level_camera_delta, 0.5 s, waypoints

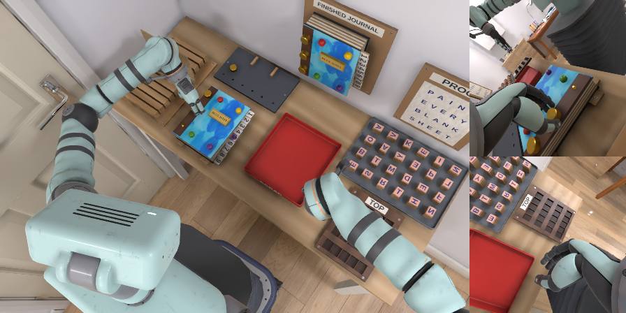R 70 861 228, -39 71 59, 39 70 -59, 19, tips 12 24 104, 20 55 105, 5 56 105. L -245 965 545, 0 100 -1, -66 1 75, 22, tips 13 -22 105, 20 -56 105, 6 -56 105. Base. Camera 1029, -12 92 36, 99 12 0

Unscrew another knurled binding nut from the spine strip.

R500500500500500500501t500500500i500501500m500500500 L500500501501532501479t503474491i498513496m499512495 B500500500
